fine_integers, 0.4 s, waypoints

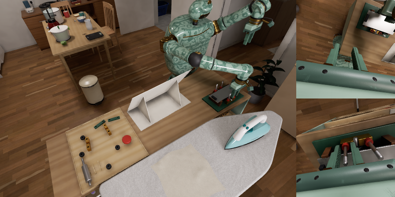R 621 -43 59, 0 0 -100, 3 -100 0, 26. L 472 129 333, 0 -1 -100, 10 -100 1, 32. Base. Camera 1049 -902 889, -63 30 -72, 49 87 -6
62080,-4292,5869,-31400,-439,74,2574,47237,12869,33274,31308,1532,-32,3218,0,0,0

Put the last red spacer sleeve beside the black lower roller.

62071,-4256,7309,-31418,-291,122,2580,47240,12836,33303,31309,1532,-27,3218,3,-81,1
